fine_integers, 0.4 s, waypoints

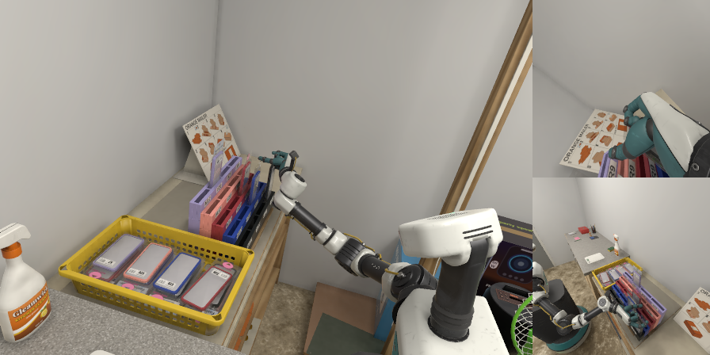R 572 -725 1102, 91 -40 -2, -40 -91 7, 47, tips 9 5 125, 21 42 63, 3 90 126, -10 38 59, -21 38 54. Base. Camera 330 539 1650, 16 -88 -45, -96 -25 13
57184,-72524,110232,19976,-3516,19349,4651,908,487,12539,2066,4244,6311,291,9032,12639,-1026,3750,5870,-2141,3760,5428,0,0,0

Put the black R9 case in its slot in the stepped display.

56990,-72575,109032,20110,-3606,19307,3080,972,685,12590,2066,4216,6355,372,8344,12615,-1019,3778,5909,-2058,3743,5443,-1,28,0
